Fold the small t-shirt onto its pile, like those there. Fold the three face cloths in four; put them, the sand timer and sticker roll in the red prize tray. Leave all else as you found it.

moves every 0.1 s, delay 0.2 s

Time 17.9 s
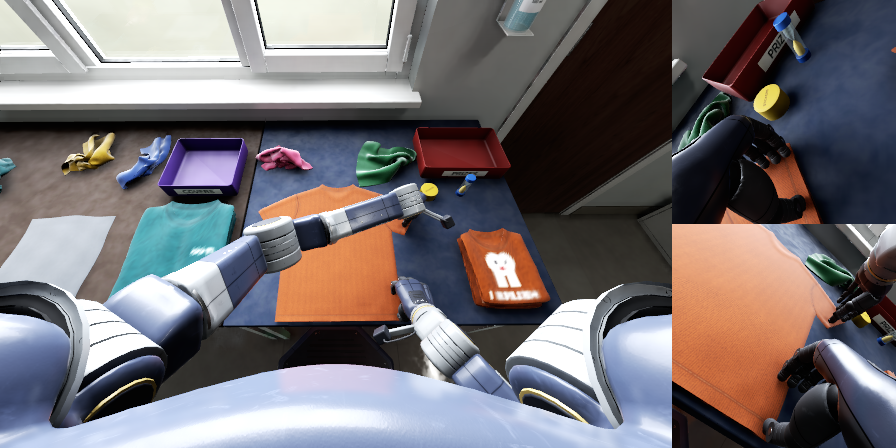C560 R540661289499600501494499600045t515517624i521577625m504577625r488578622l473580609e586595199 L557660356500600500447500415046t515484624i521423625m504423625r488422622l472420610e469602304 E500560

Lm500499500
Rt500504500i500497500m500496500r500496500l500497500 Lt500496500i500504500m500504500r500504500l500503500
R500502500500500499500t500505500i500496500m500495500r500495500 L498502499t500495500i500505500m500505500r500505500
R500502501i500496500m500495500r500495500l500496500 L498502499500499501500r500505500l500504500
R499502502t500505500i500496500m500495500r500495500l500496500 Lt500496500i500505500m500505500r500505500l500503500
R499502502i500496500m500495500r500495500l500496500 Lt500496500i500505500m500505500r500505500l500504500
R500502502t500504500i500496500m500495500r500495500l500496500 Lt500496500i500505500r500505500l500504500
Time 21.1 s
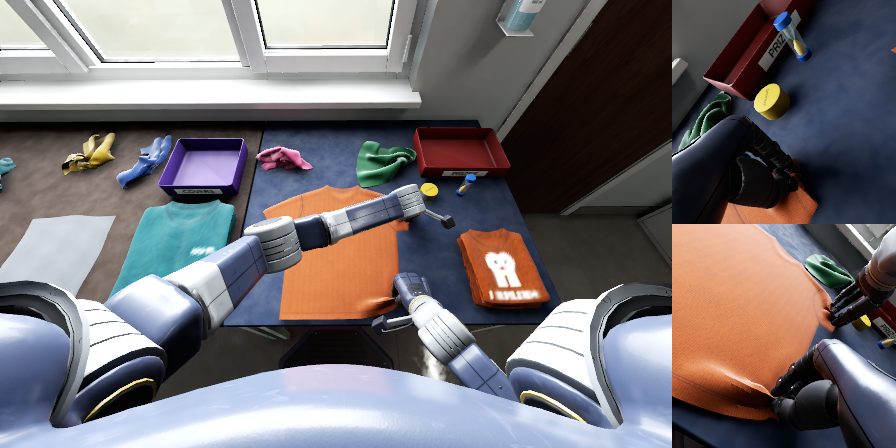C560 R540661294500600500494500600000t514540625i521553626m503548626r488547622l472549609e586600203 L557660356500600500448500415000t514462625i521449626m506449626r488453622l472451609e469602305 E500560

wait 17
R499501499500500499500 L499499499500499500500
R499498499499500498500 L498494499499498499500
R499495500499500498500i497473486 L497487500499496498500
R498491500500500497500t507540475m501493496 L496481500499494497500e494497505
R495488499501500496500 L493476499499493497500
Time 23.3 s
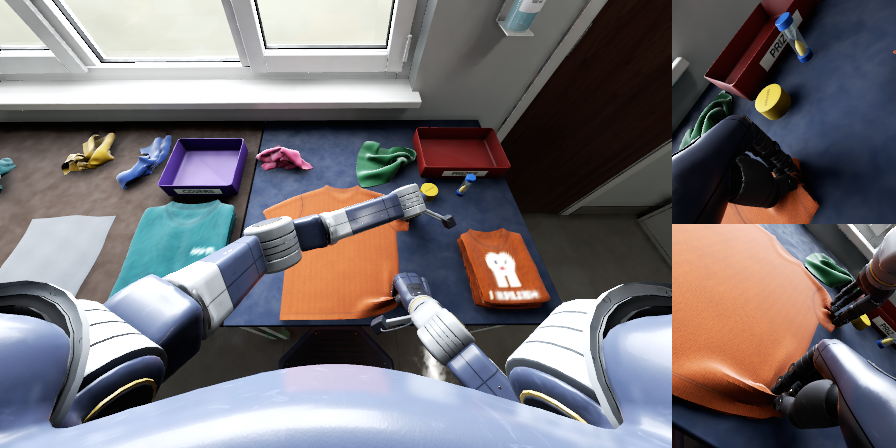C560 R539660293501600499494501600000t514544623i521555627m504542623r488547622l472549609e585600203 L556659355501600500449500414000t514461625i521448626m506449626r488453622l472451609e469602304 E500560

R493487499501500496500e498507505 L489474499498492497500
R492487499500500496500e498509508 L485474499498491496500
R491487499500500496500m501492495 L482475499498491496500
R489488500500500496500 L478477499498491496500
R488489499500500496500 L475479500499491496500m499514492
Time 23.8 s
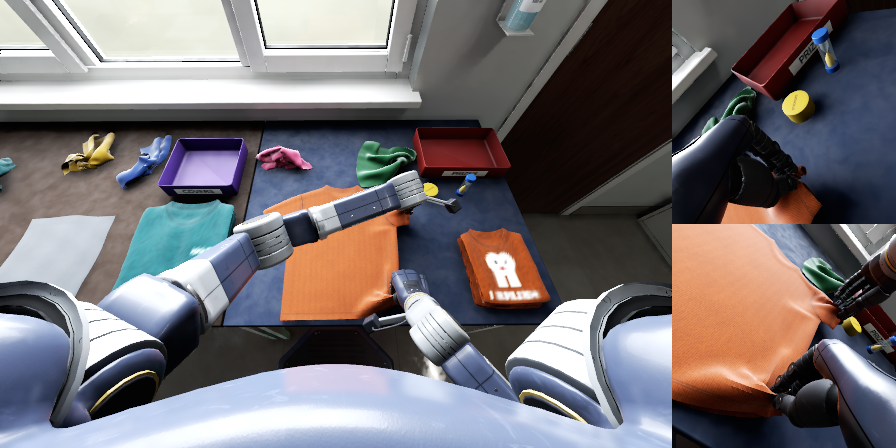C560 R538654293508600500494501600000t515545623i523555627m505543623r488547622l472549609e584603205 L552647355507600498462500407000t514461625i522448626m506449626r488453622l472451609e463603306 E500560

R487490499500500495500 L473482499499491496500
R486492499500500495500 L471483499499492497500
R485494499500500496500 L469486499499492497500
R485494499500500496500 L470489499499492496500
R490496499 L481494499499495498500
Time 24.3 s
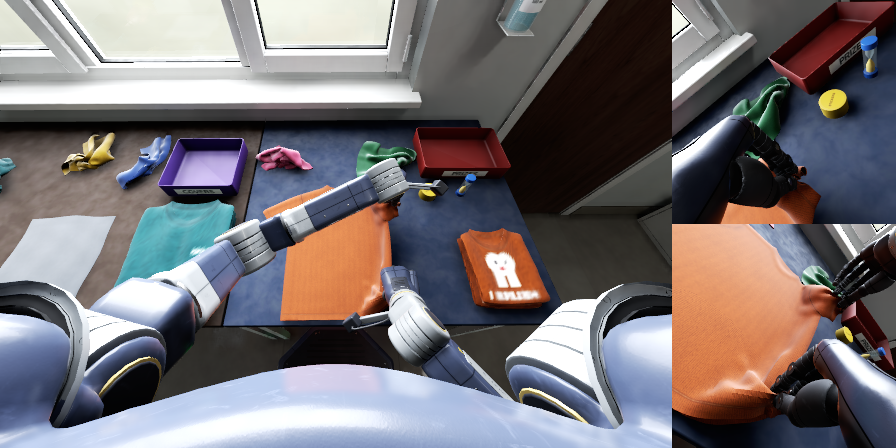C560 R532649293516599500495501600000t515546623i523555627m504542623r488547622l472549609e579611211 L539636355515599497478501402000t514461625i522448626m506449626r488453622l472451609e453607304 E500560

hold
hold
L501500499500500500500
L500500499
hold
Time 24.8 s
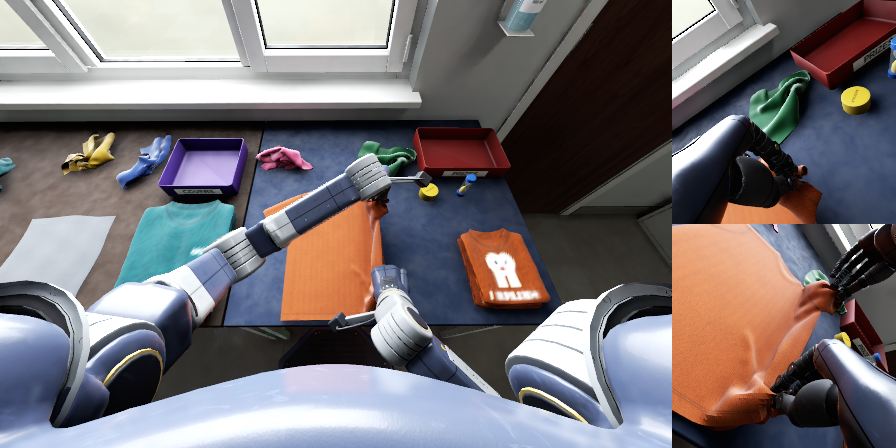C560 R528647293519598500495501600000t515546623i523555627m504542623r488547622l472549609e577615216 L531633355519598497486500401000t514461625i522449626m507449626r488453622l472451609e449610301 E500560

hold
R490497498501500498500 L485496500500496498500e490502498
R482495496502500497500 L471493501499492497500
R480495497501499496500 L465495501499490496500
R482498498500499495500 L465499500500491495500
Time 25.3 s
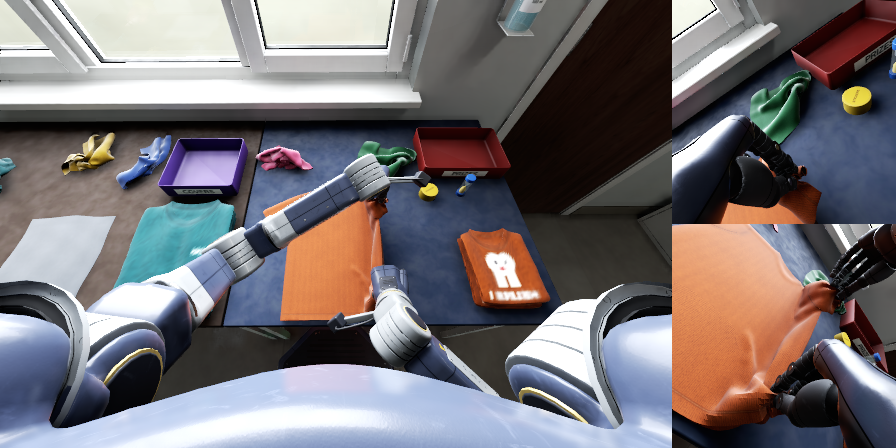C560 R526647293520598500495501600000t515546623i523555627m504542623r488547622l472549609e575617218 L528633355520598498488500401000t514461625i522449626m507449626r488453622l472451609e446611301 E500560

R483501498500500495500 L466503499500491496500
R484503498500501496500 L468505499500491496500
R485504499500500496500 L470508499500491496500
R485505499500500496500 L471511499501491496500
R486506498500500496500 L473514499501491496500
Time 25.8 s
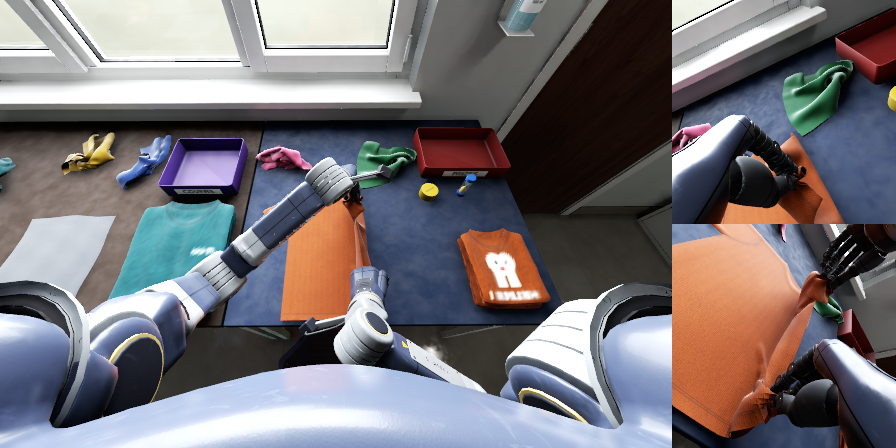C560 R517646292528596502494500600000t515546623i523556627m504542623r488547622l472549609e569624230 L511633356528596501506500400000t514461625i522449626m507448626r488453622l472451609e438618289 E500560

R487507498500500496500 L475516499501491496500e495511472
R489509499500500496500 L479518499501491497500
R491510499500500496500 L482519499501491496500
R492510499500500497500 L485521498501491496500
R494510499501500497500 L488521498501491497500
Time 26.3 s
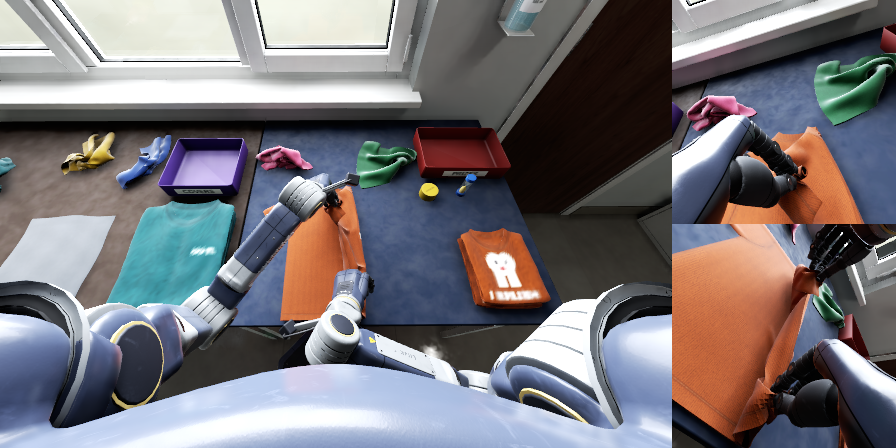C560 R510650292536593502494500600000t515546623i523556627m504542623r488547622l472549609e563627240 L497641356535593508523500403000t513461625i522449626m507448626r488453622l472451609e435625273 E500560

R496509498501500497500 L492519499501492497500
R498508499500500497500 L496517499501494497500
R499506499500500498500 L498513499501495498500
R500504499500500498500 L499508499501496499500
L500504499
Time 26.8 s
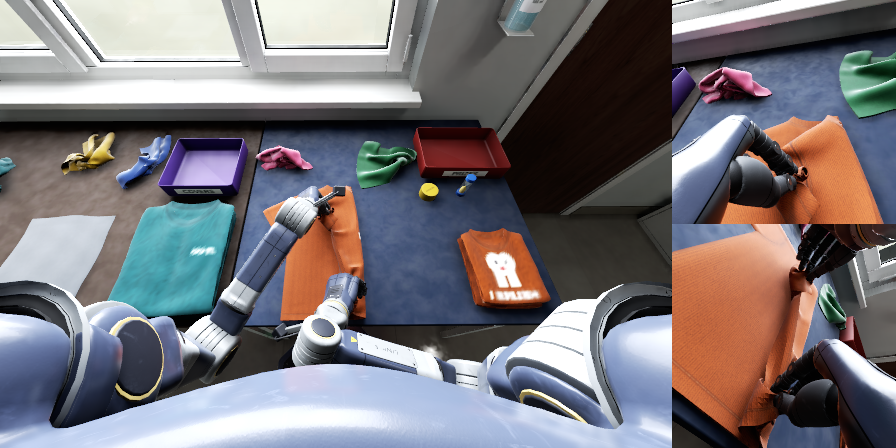C560 R508655292542591503494500600000t515546623i523556627m504542623r488547622l472549609e561628244 L491652356540591515537499407000t513461625i522449626m507448626r488453622l472451609e438628260 E500560

hold
R500500499
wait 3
L501499500
R501500499
L501499499
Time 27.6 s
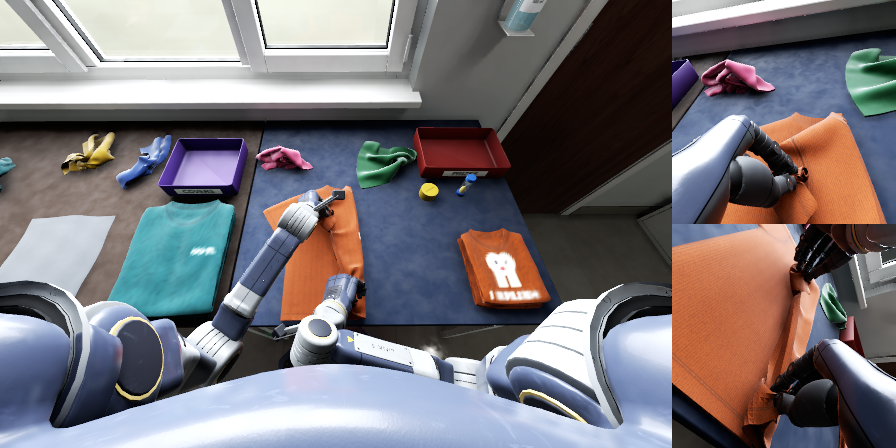C560 R508656292544590503494500600000t515546623i523556627m504542623r488547622l472549609e560628245 L491654356540590517540500408000t513461625i522449626m507448626r488453622l472451609e439628258 E500560

hold
hold
hold
R500498499 L500498499
R500493499e501492500 L500493499e499492500
R500485499e501484499 L500485500e499484500
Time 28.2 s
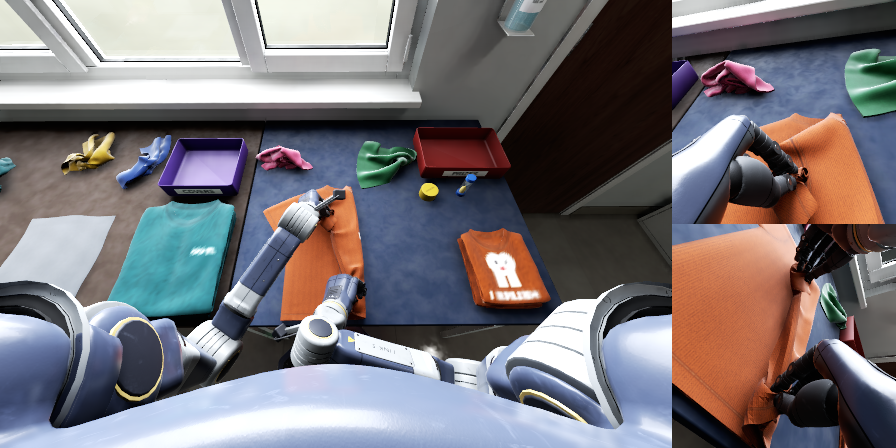C560 R508656291544590502494500600000t515546623i523556627m504542623r488547622l472549609e561628244 L491654356540590517540500408000t513461625i522449626m507448626r488453622l472451609e439628259 E500560

R500479499e500479500 L500478500e500479501
R500474499e499479501 L501474499e499479502
R500475499e499479501 L500474499e499479502
R500477500e500480501 L500477499e499479501
R500479499e500480500 L500480499e500480500
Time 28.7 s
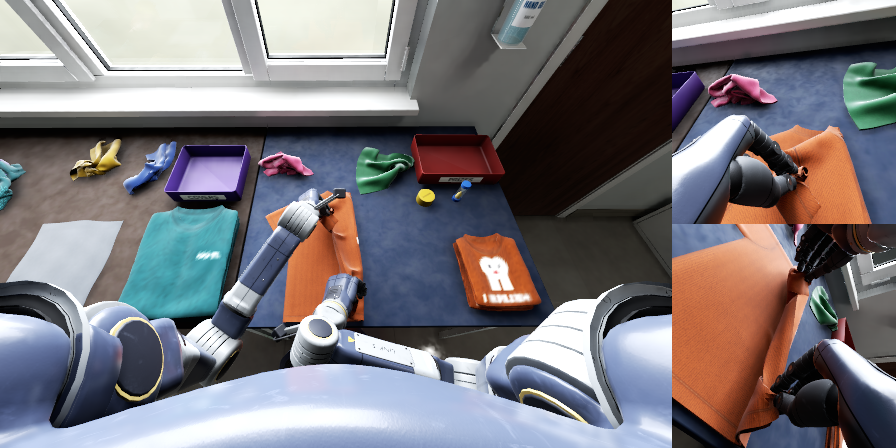C560 R508655291543590503494500600000t515546623i523556627m504542623r488547622l472549609e560629245 L491652356540590517540500408000t513461625i522449626m507448626r488453622l472451609e439629259 E500560

R500480499e500480500 L500480499e500480500
R500480499e501480500 L500480499e500480500
R500480499e501480500 L500479499e500480500
R500481499e501480500 L500480499e500480500
R500484499e502479498 L500484499e500480498
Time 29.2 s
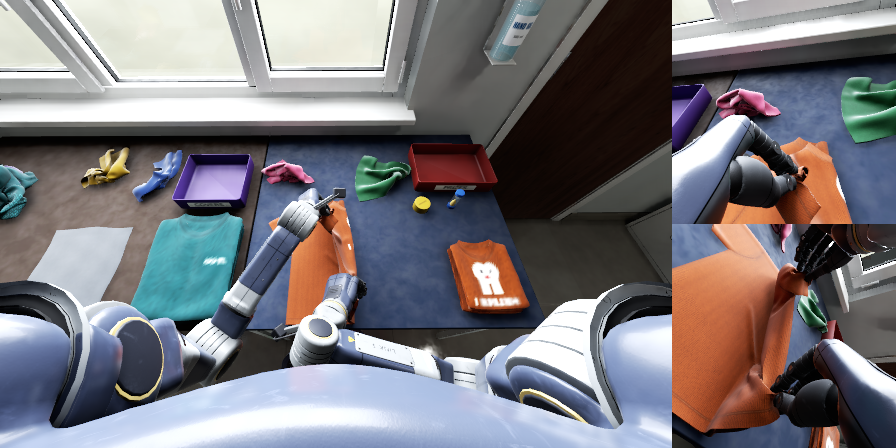C560 R508654291543590503494500600000t515546623i523556627m504542623r488547622l472549609e560629245 L491652356540590517540500408000t513461625i522449626m507448626r488453622l472451609e439629260 E500560

R500491499e502484497 L500491499e500485498
Re501493498
hold
hold
hold
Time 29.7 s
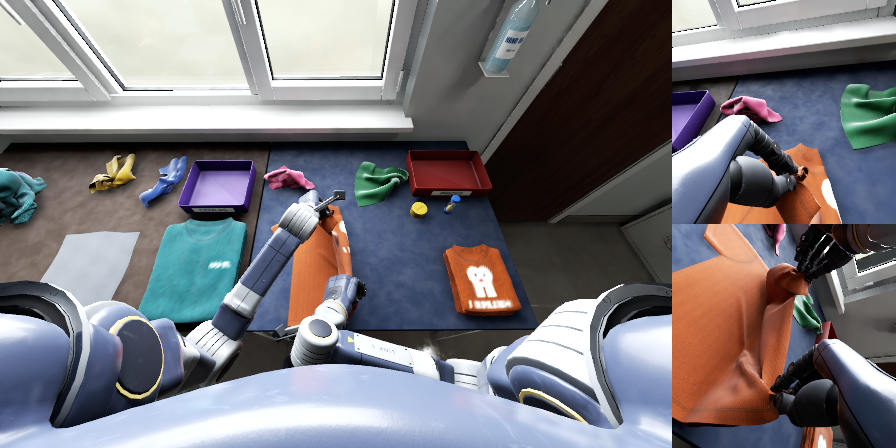C560 R508657291544590503494500600000t515546623i523556627m504542623r488547622l472549609e561628244 L491655356540590517540500408000t513461625i522449626m507448626r488453622l472451609e439628259 E500560

hold
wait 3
R504498499500500501500 L505497500500501501500
R508497500500500503500 L510494499500503502500
R512496500500500505500 L515491499499505504500
R515495499500500506500 L520489499499506506500
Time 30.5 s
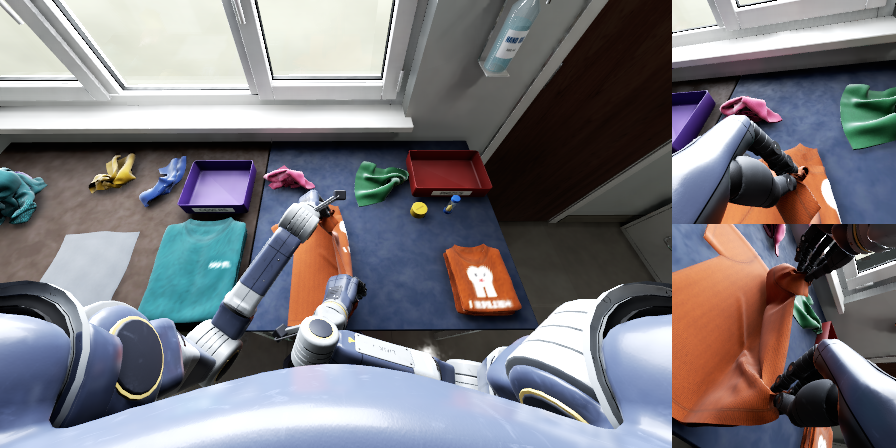C560 R508656291543590502494500600000t515546623i523556627m504542623r488547622l472549609e561628243 L492654356539590517539500408000t513461625i522449626m507448626r488453622l472451609e438628260 E500560

R519494500500500508500 L525487499499508507500
R522494501500500510500 L530486499498510508500
R523494500500500510500 L532485499498510509500
R522494500500500509500 L532486499498510509500
R522494500500499509500 L532487499498510508500
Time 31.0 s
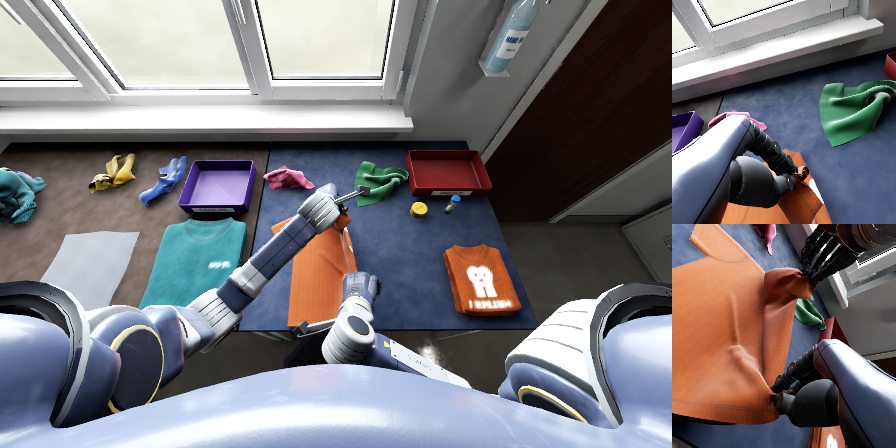C560 R517654292530595502494500600000t515546623i523556627m504542623r488547622l472549609e570623228 L504648356531595510527502404000t513461625i522449626m507448626r488453622l472451609e437624276 E500560

R521495499500500510500 L532489500498510508500
R520496499500500510500 L532491500498510509500
R520497499500500510500e518476478 L531492499499510509500e522479528
R520498499500500510500 L531493499500511508500e522480524
R520498499500500510500 L532495499500511507500
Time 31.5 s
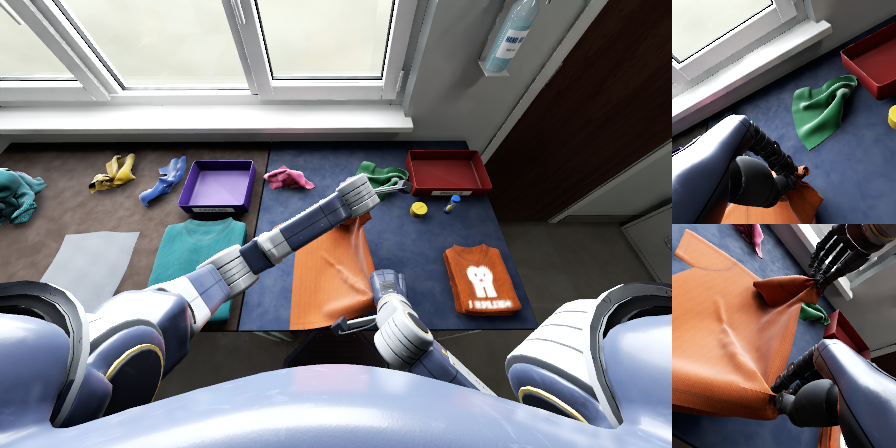C560 R528652292512599501494500600000t515546623i523556627m504542623r488547622l472549609e579611211 L521642356515599502508501400000t513461625i522449626m507448626r488453622l472451609e446615296 E500560

R519498499500500510500 L532495499501511507500
R519498499500500509500 L532495499502511508500
R518498499499500509500 L531496499502511508500
R517498499499500510500 L531497499502510507500
R517499499500500510500 L532497499502510507500
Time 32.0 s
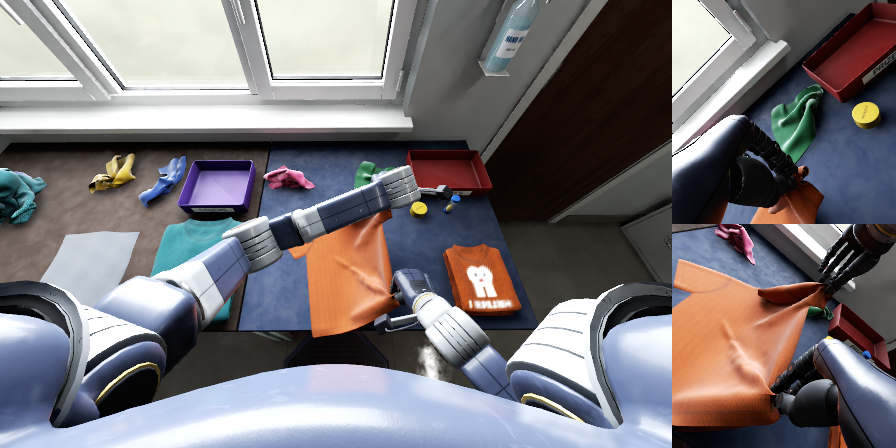C560 R538651292494600500494500600000t514546623i523556627m504542623r488547622l472549609e589596202 L538640356499600501487501401000t513461625i522449626m507448626r488453622l472451609e460604306 E500560

R517499499500500509500 L531497499502511507500
R514500499499500508500e517477501 L527497498502510506500
R511500499500501507500e503486496 L522498498502507505500
R507499499500501505500e495494492 L515498499501505504500
R505499499500500503500e493499493 L510498499501504503500
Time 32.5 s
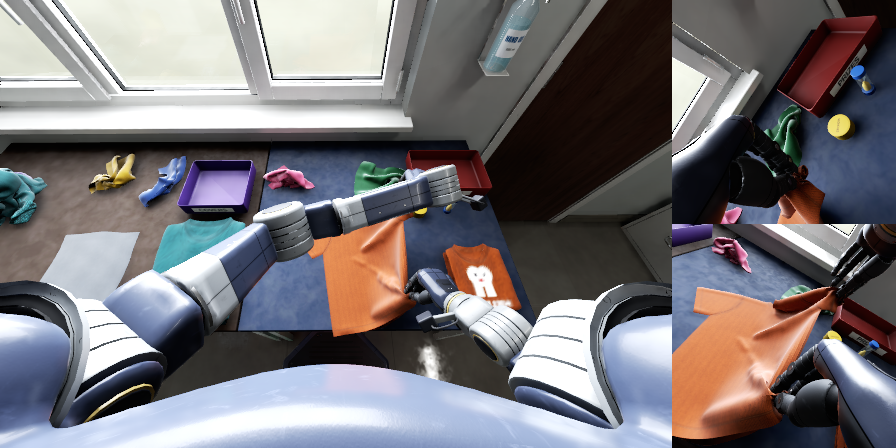C560 R546650292476597498493500600000t514546623i523556627m504542623r488547622l472549609e600581202 L554639356486599506468501405000t513460625i522449626m507448626r488453622l472451609e476594307 E500560

R502499499500500502500e495500496 L505498499
hold
R499500499
hold
hold
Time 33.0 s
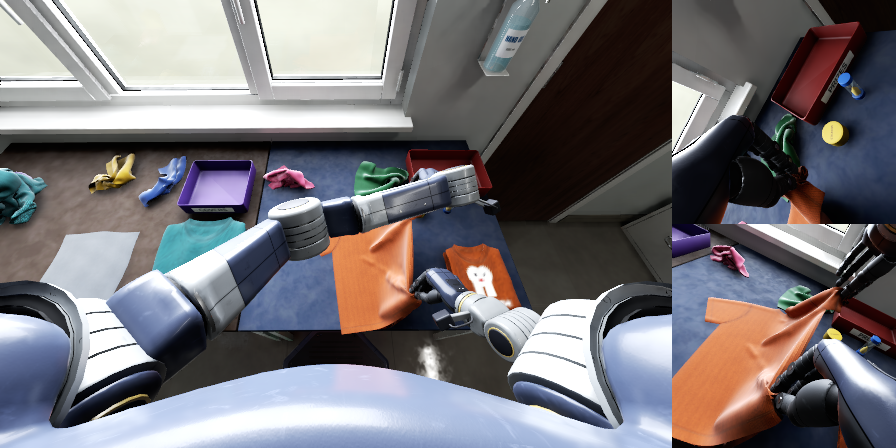C560 R549650293470595498494500600000t514546623i523555627m504542623r488547622l472549609e598580199 L560638356481598508462500407000t513460625i522449626m507448626r488453622l472451609e483590306 E500560

hold
R498499499 L498500499
R497499499
hold
L498499498
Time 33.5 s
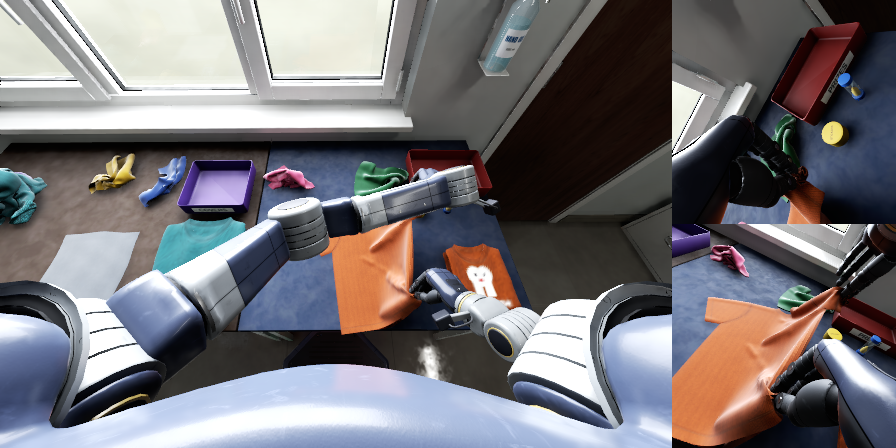C560 R549650293470595498494500600000t514546623i523555627m504542623r488547622l472549609e598580199 L560638356482598508462500407000t513460624i522449626m507448626r488453622l472451609e482590306 E500560

hold
hold
hold
hold
hold
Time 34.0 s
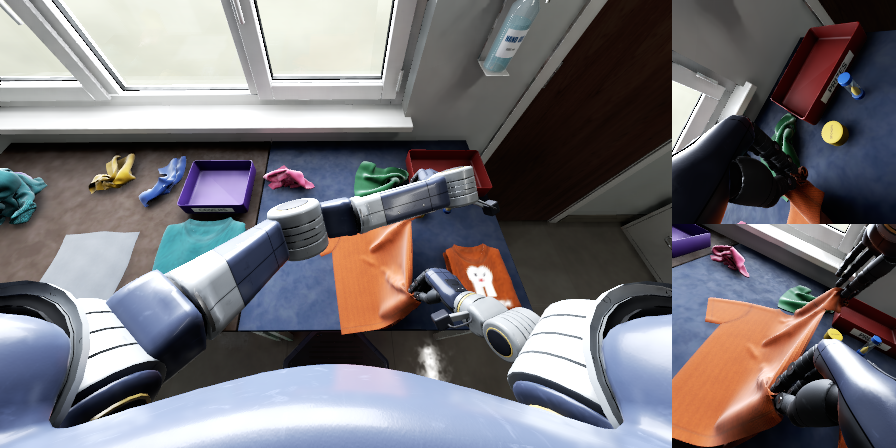C560 R549650293470595498494500600000t514546623i523555627m504542623r488547622l472549609e598580199 L559639356482598508462500407000t513460624i522449626m507448626r488453622l472451609e482590306 E500560

hold
hold
hold
hold
hold
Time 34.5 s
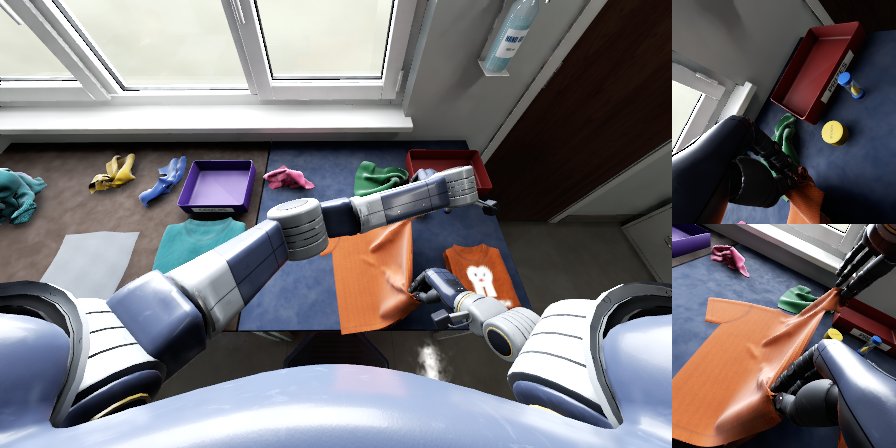C560 R549650293470595498494500600000t514546623i523555627m504542623r488547622l472549609e598580199 L559639356482598508462500407000t513460624i522449626m507448626r488453622l472451609e482590306 E500560

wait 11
Le502504496
Le504508492
Le504509490
Le505509489
R498499498 L496498499
R495497498501499498500e490506496 L491496499500499499500
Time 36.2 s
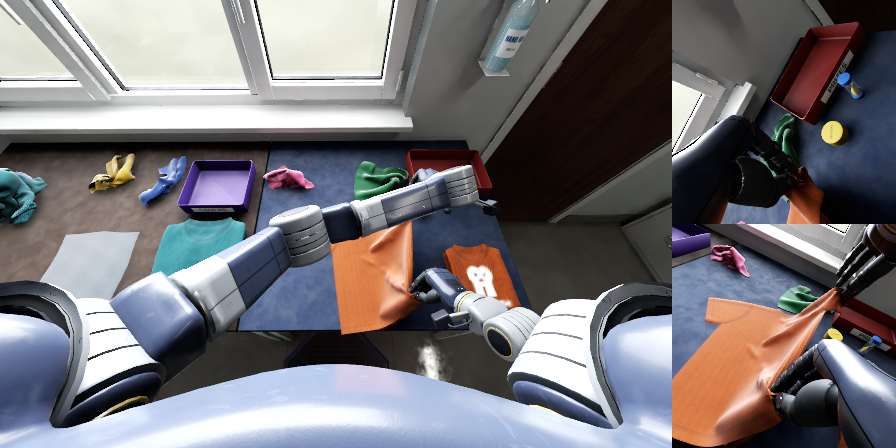C560 R549650293470595498494500600000t514546623i523555627m504542623r488547622l472549609e598580199 L559638356482598508462500407000t513460624i522449626m507448626r488453622l472451609e483593303 E500560

R491495498501499496500e480513491 L485494500500497497500
R487494499501499494500e475518491 L479492500499496496500
R484493499500498493500e473522494 L472490499498495495500
R481493498500498491500e473522496 L467490499498494493500e473520497
R479494498501498490500e473521498 L463491499498493493500
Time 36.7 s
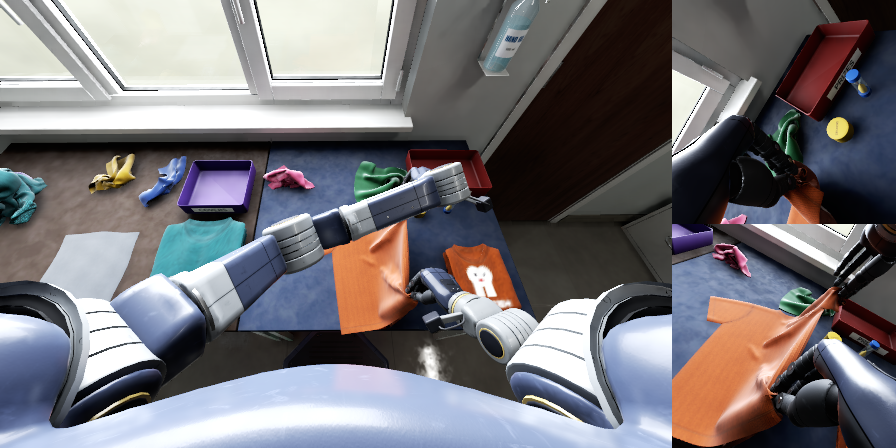C560 R546648292476597499493499600000t514546623i523556627m504542623r488547622l472549609e590585195 L554636356485599506466501406000t513460624i522449626m507448626r488453622l472451609e478598303 E500560

R478495498501497490500 L461492499498493493500
R478496498501497490500 L461494499498492493500
R477497498501497491500 L461496498498492492500
R477498497501498491500 L461497498498492492500
R476499497501498490500 L461498498497491492500
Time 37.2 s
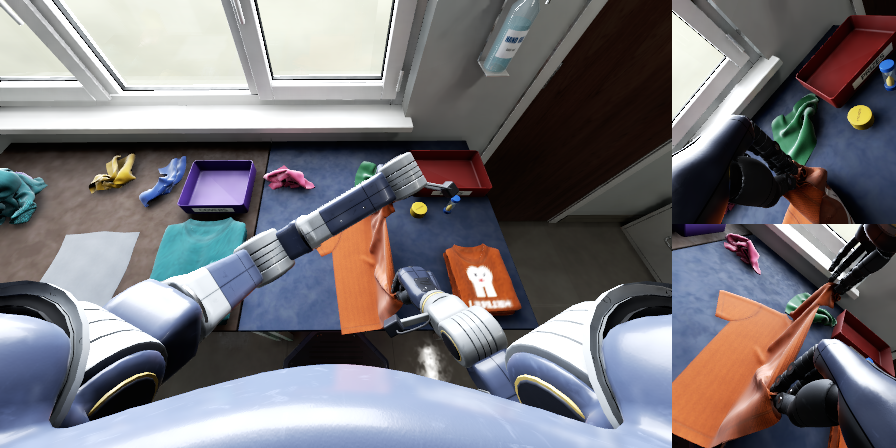C560 R536646292493600500488500599000t514546623i523556627m504542623r488547622l472549609e576597195 L535632355498600502479501402000t513460624i522449626m507448626r488453622l472451609e462610299 E500560

R475500497501497490500 L462500498498491492500
R475501497501496491500 L464503497500491491500
R474504497502495491500 L467507496501491491500
R473508496503495491500 L468511496500491491500
R473512495502495492500 L469514495500491491500
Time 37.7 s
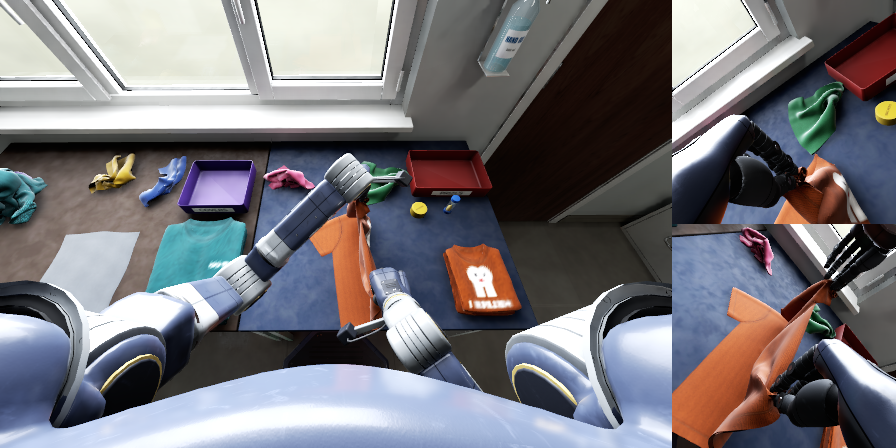C560 R524646291511599502483500599000t514547623i523556627m504542623r488547622l472549609e569608202 L515632354515599500495501400000t513460624i522449626m507448626r488453622l472451609e450620287 E500560

R474514495502495492500 L469517495501491492500
R474516495502496492500 L470520495501491492500
R475517495502496493500 L470521494501491491500
R475517496501495493500 L470521494501491491500
R474517495501495493500 L471521495501491491500
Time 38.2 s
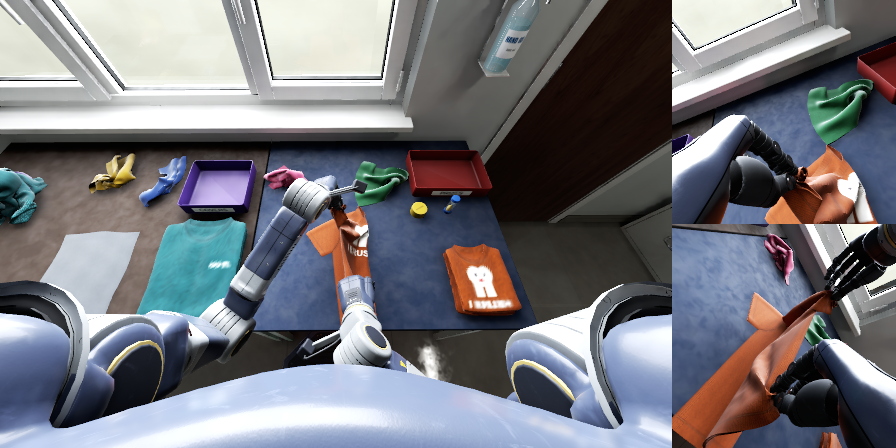C560 R510652289527596508474499597000t515547623i523556627m504542623r488547622l472549609e565617213 L499640353531595505512501401000t513460624i522449626m507448626r488453622l472451609e444627267 E500560

R475517495502496493500 L471522495501491491500
R476517496502496494500 L471523494502492492500
R477517497502496495500 L473523495503494493500
R480515497502496495500 L476521496503495494500
R483515497502496495500e488506520 L478520496502494494500
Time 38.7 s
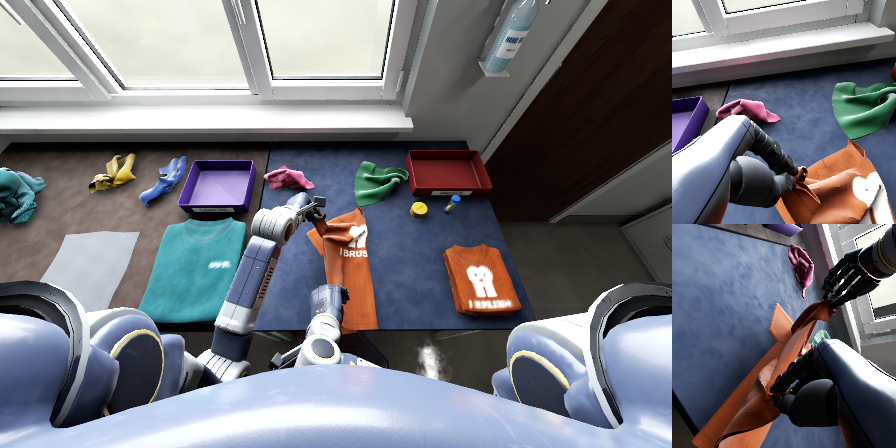C560 R497662287539591514466500594000t515547623i523556627m504542623r488547622l472549609e559625229 L483652350545588514529500404000t512460624i522450626m507447626r488454622l472451609e446629245 E500560

R483517496502496495500e481500492 L478522496502494494500
R480518495502496495500 L477525495503495493500
R479517496502496496500 L478524495503495494500
R482515497502496497500 L481521496502495495500t509457474
R487511498501497497500 L486516498501496496500
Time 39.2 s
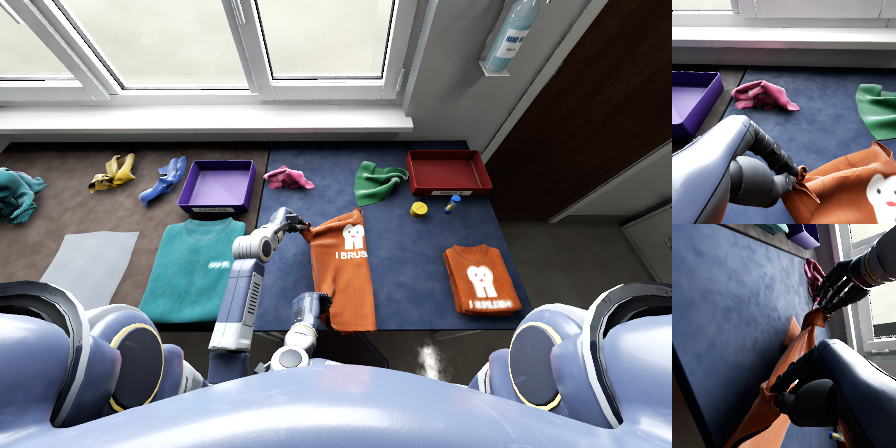C560 R487671286547586521460500592000t515547623i523556627m504542623r488547622l472549609e550627233 L471665349554581523538500408000t512460624i522450626m506447626r488454622l472451609e450627234 E500560

R492508499501498498500 L491512498501497497500
R496505499 L496506498
L499502499
hold
R500499499
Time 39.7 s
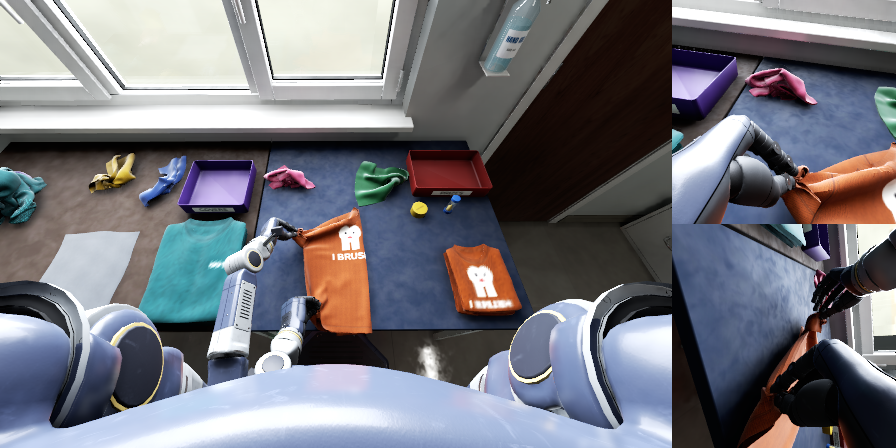C560 R481676286551583525456500590000t515547623i523556627m504542623r488547622l472549609e542625228 L464673348558576528544500410000t512460624i522450625m506447626r488454622l472451609e452626232 E500560

L501499499
hold
R501500500
R502500500 L502499499
hold
L502499500
hold
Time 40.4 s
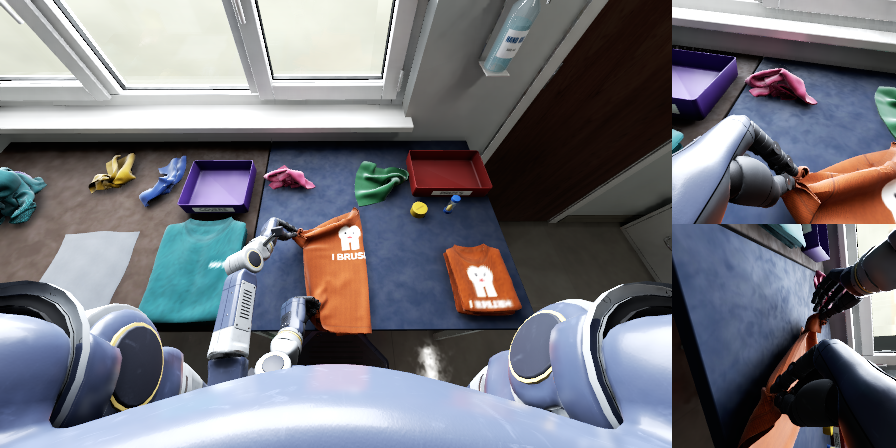C560 R481676286550583525456500590000t515547623i523556627m504542623r488547622l472549609e542625228 L464673348558577528544500410000t512459624i522450625m507447626r488454622l472451609e451627232 E500560

hold
hold
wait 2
Le493500499
hold
Le490500499
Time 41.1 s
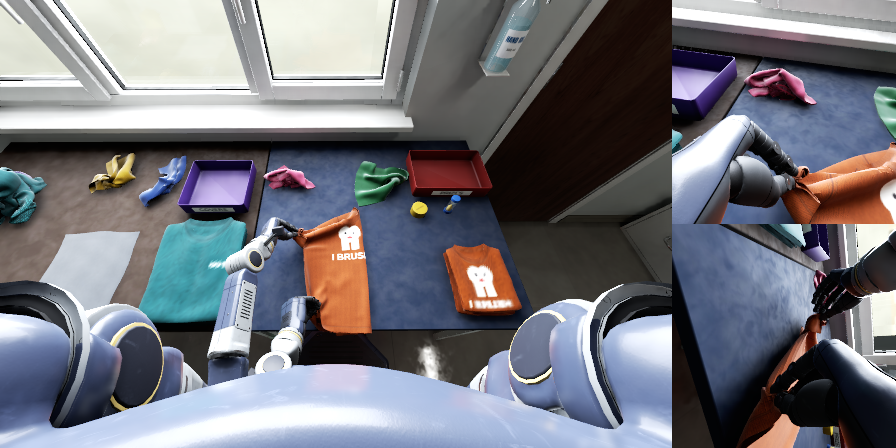C560 R481676286550583525456500590000t515547623i523556627m504542623r488547622l472549609e542625228 L464673348558577528544500410000t512459624i522450625m507447626r488454622l472451609e451627232 E500560

L500500499e488500499
Le489500499
Le491499500
Le491499500
Le490500500
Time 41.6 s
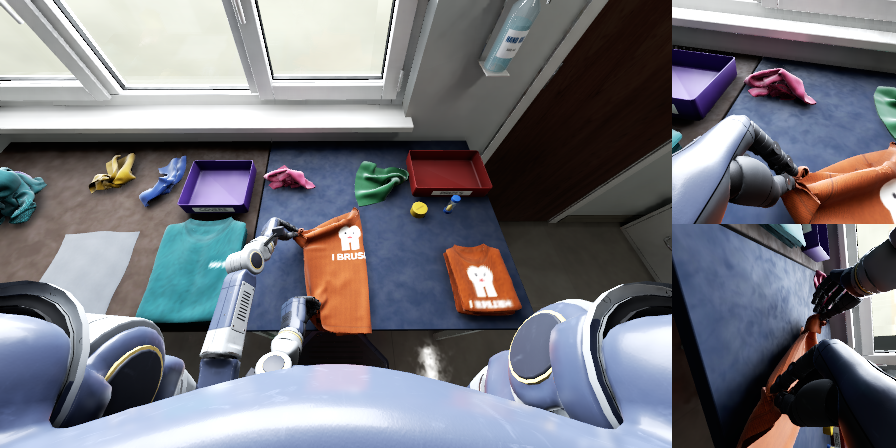C560 R481676286550583525456500590000t515547623i523556627m504542623r488547622l472549609e542625228 L464673348558577528544500410000t512459624i522450625m507447626r488454622l472451609e446627232 E500560

Le490500500
R501499499 Le490499500
Le489499501
R500499500 L499498500
R499497500501499500500 L497496500
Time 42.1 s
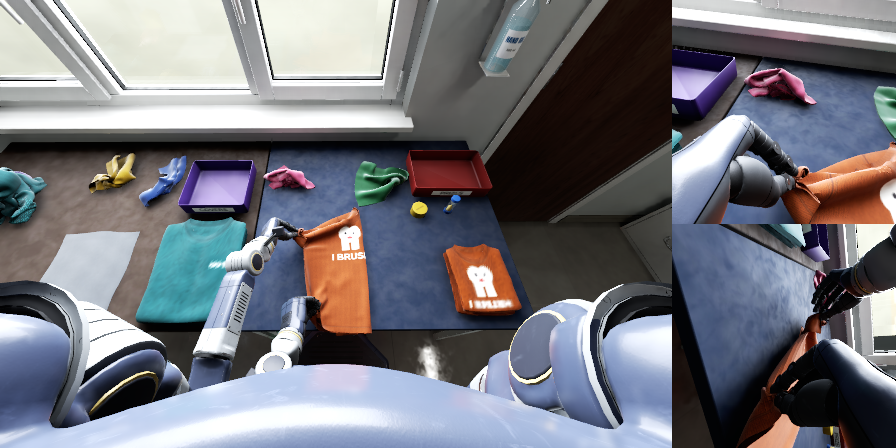C560 R481676286550583525456500590000t515547623i523556627m504542623r488547622l472549609e542625228 L464673348558577528544500410000t512459624i522450625m507447626r488454622l472451609e441626232 E500560

R497494500 L495493501
R496491500500498500500 L493491502
R493489500500496500500 L490490503
R489489500500495500500 L486489504
R487491501500495499500 L483491505501499499500
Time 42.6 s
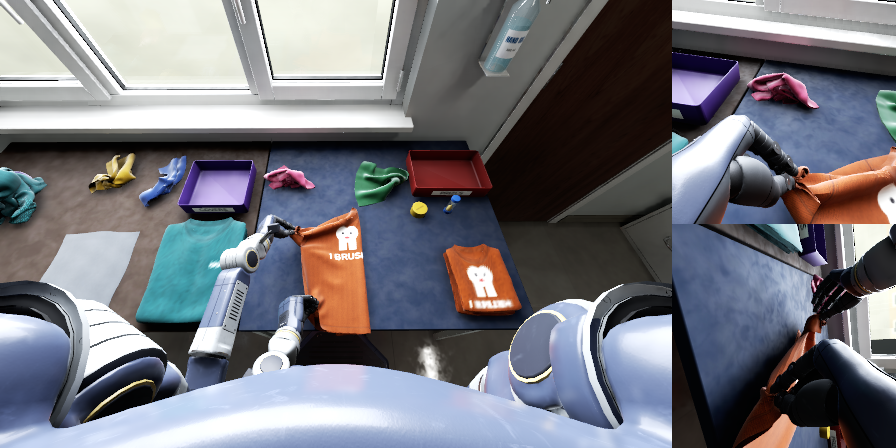C560 R479673286550583527453500588000t515547623i523556627m504542623r488547622l472549609e542624228 L461670349558577528544500410000t512459624i522450625m507447626r488454622l472451609e439626233 E500560

R485496501501495499500 L480496505501498498500
R485503501502495499500 L479501505502498497500
R487510500502496498500 L480506504503498496500e501501504
R489512499501497498500 L483510503502498496500e500501504
R491512499501498499500 L487510502502498497500
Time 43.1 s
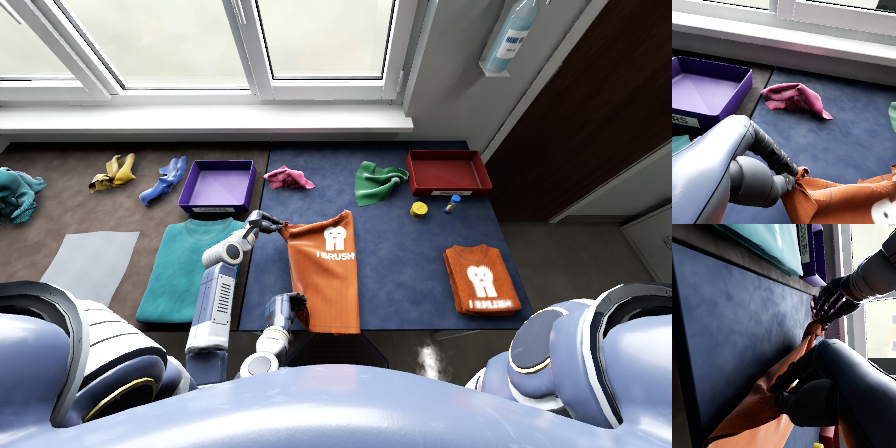C560 R471672288549581532445500584000t515547623i523556627m504542623r488547622l472549609e536623226 L451668352560574531546500411000t512459624i522450625m507447626r488454622l472451609e442627235 E500560

R495510499 L490509502502498498500
R497508499500499500500e498501506 L493507501501498498500
R499505499500499500500e500502506 L497504500
Re500501503 L499502500
R501500499
